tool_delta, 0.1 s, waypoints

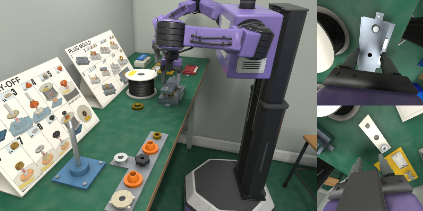R 11 450 1342, 0 100 0, -67 0 74, 50. L 57 476 1105, 0 100 0, 95 0 -30, 64. Base. Camera 553, 0 48 88, 100 1 0

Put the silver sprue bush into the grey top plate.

R506530511500500500500 L487499477500500488530 B500500499
